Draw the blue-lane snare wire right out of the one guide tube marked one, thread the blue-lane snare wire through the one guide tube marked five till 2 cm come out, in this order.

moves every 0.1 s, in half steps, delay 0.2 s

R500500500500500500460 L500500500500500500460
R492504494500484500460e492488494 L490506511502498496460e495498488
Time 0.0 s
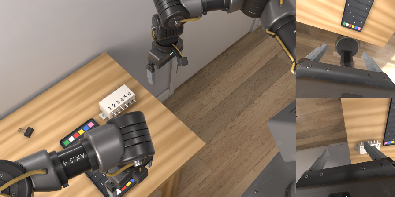C557 R516735425500600500430500429110e575656430 L491721328500600500570500571110e442642295

R480512485500458500460e478470482 L477516527506496492460e488496476
R464520475500428500460e458454467 L460530547511492488460e483498464
R452528466500406500460e446464461 L447540560515490483460e476508459
R448530462500394500460e441484463 L438546572517488480460e470534462
R446532461500388500500e440506467 L438546576517486480460e469548468
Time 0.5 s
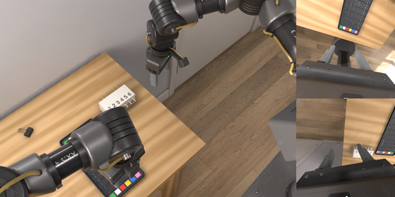C557 R511738422500600500458500409070e570651427 L486726335506600504568493573057e440642291

R452528466500402500500 L449544568515488483465e492502485
R464524475500420500500 L461536554514492487500e519448498
R473516479501436503500 L468524544512494490500e531430509
R476514481501442503500 L472520537512494490500e528452515
R467518476500432500500 L465528545513492489500e520478522
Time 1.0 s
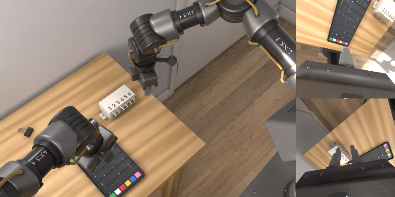C557 R499745414501600500538500407030e557650418 L473736351520597517558474577000e437643286

R453528469500410500500 L451542560515488483500e511506531
R447536464500394500500 L444552570517488480500e499538533
R447540464500388500500e450526458 L444558574517488480500e488564528
R453542465500388500500e453542465 L451560574517488480500e483584525
R457548469500388500500e458550467 L455562574517486480500e482598522
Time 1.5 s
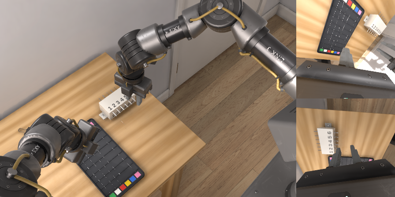C557 R489751407500600500590500457030e546652410 L462745365530591530548458577000e441640292

R465556475502388501500e465556473 L462568573517486480500e483612520
R473564479502386501500e471562478 L468574571519486481500e488622519
R482562486500406500500e480560485 L477572562518488482500e495612518
R488552492499436502500e488548492 L489564548514490485500
R495538497499466502500 L501550532511492488500
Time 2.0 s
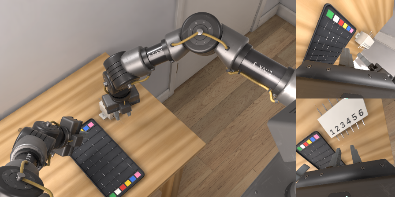C557 R480765400501600500587499549030e536665402 L452762382540579546531441574000e438664298

R500526500 L508534520509494491500
R501516498 L507522508
R500508500e502518505 L503510504
L503504504501498498500
R502502501500500500500
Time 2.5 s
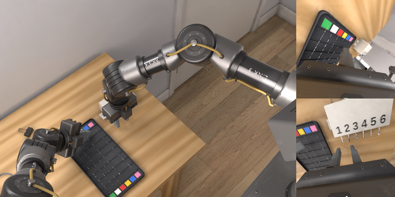C557 R479773399500600500574500567030e534673400 L451772388544572554522433571000e439681301

hold
hold
hold
L501500498
R500500500500500500484
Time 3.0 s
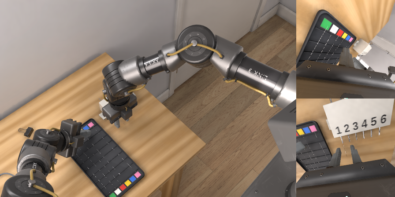C557 R479773399500600500574500567030e535675400 L452772389544572554521433571000e439682301

R498500499
R499498497500500500470
hold
hold
R500500500
R504500497
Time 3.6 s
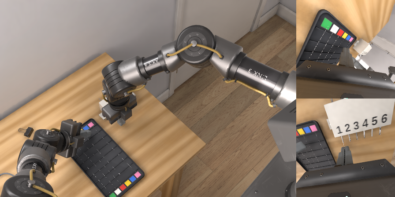C557 R479773399500600500574500567000e534674400 L452772389544572554521433571000e439682301

R515498483
R531496466
R546498450
R556500439
R562504433
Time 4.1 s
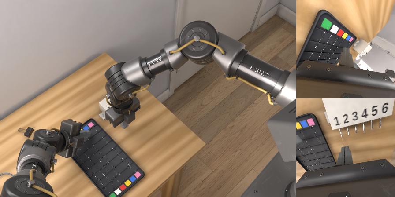C557 R483773395500600500574500567000e536673402 L452772389544572554521433571000e439682301

R559506434
R550506442
R538506457
R522504475
hold
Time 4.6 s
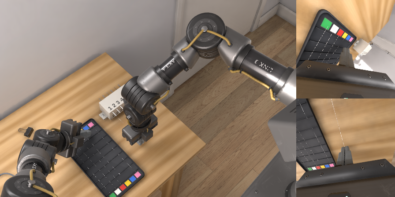C557 R497774379500600500574500567000e541673408 L452772389544572554521433571000e439682301

hold
R500500500500498500520
hold
hold
hold
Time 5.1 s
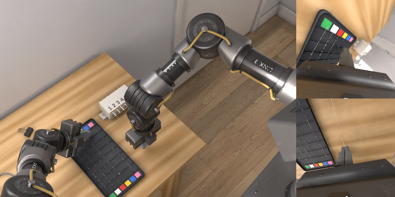C557 R499774377500600500574500567000e541673408 L452772389544572554521433571000e439682301

R500498500500500500526
R493490510
R481478524
R462472543e494476490
R447478560500500500478e488478485
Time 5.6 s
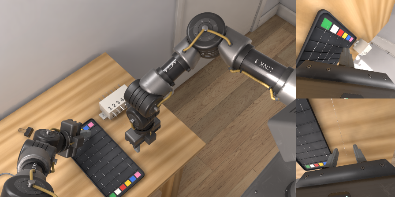C557 R498773379500600500574500567046e541673408 L452772389544572554521433571000e439682301

R434492572e481496479
R431504577
R441514566
R453512552
R470510532
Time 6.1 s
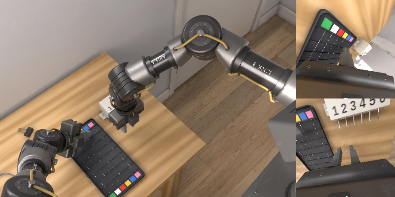C557 R483771394500600500574500567024e538671404 L452772389544572554521433571000e439682301

R484506519
R493504510
L500500500
hold
hold
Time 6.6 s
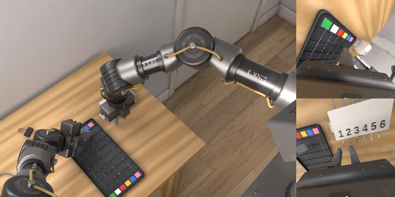C557 R478772401500600500574500568024e534675399 L452772389544572554521433571000e439682301

R500498500500500500476
hold
hold
hold
hold
R507500490
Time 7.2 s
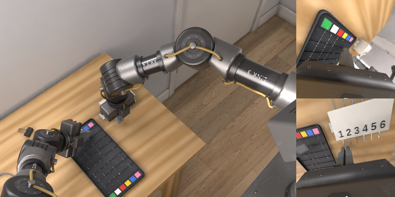C557 R478772401500600500574500568001e534675399 L452772389544572554521433571000e439682301

R520500479
R534500464
R544502453
R544502453
R535502462
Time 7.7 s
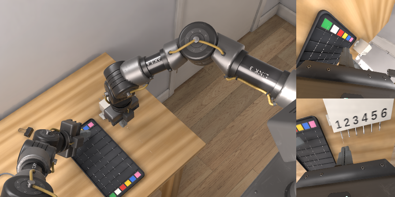C557 R482772396500600500574500568000e536674402 L452772389544572554521433571000e439682301

R521500477
R509500487
hold
hold
hold
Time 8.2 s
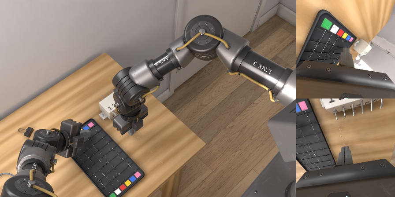C557 R488773389500600500574500567000e539673406 L452772389544572554521433571000e439682301

R518500514 L516498513
R535500529 L531498527
R553500545 L550498544
R560500553e552486552 L558498550
R549500550e544488541 L553498545
R529498540e528492524 L539498534
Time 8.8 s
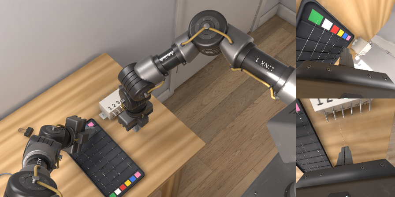C557 R494773394500600500574500568000e544672411 L457772393544572554521433571000e441682304

R509500522e512496511 L521500515
R499498511 L506498505
hold
hold
hold
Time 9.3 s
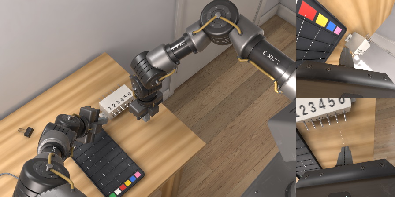C557 R501773402500600500574500568000e551670417 L465771401544572554521433571000e445683310

R499500502
hold
hold
hold
R500500500
